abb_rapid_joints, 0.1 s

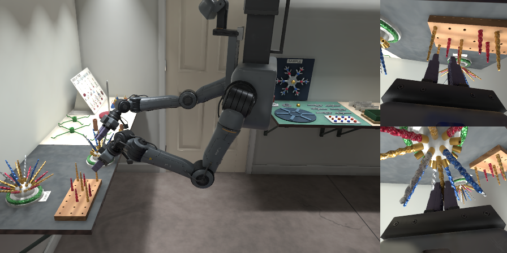R joints 59 -14 2 28 -36 -48 -12, 755 69 905, 41 59 -69, -82 57 -1, 10. L joints 15 3 11 101 -25 -74 20, 627 306 887, 67 1 -74, -7 100 -4, 23. Torso joints 388. Base. Camera -51 1368 1594, 22 -90 -39, -97 -25 3
T_ROB_R: MoveAbsJ [59.0,-13.6,2.2,28.0,-35.6,-47.8,-12.4], vmax, fine, tool0;
T_ROB_R: g_MoveTo 9.6;
T_ROB_L: MoveAbsJ [14.9,3.0,11.2,101.3,-24.9,-73.5,19.6], vmax, fine, tool0;
T_ROB_L: g_MoveTo 23.0;
Set_torso [388.1];
Set_base [0.0,0.0,0.0];

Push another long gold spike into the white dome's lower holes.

T_ROB_R: MoveAbsJ [58.9,-13.7,2.4,27.7,-35.7,-47.8,-12.4], vmax, fine, tool0;
T_ROB_R: g_MoveTo 0.0;
T_ROB_L: MoveAbsJ [22.9,3.8,16.7,89.5,-29.4,-78.6,15.6], vmax, fine, tool0;
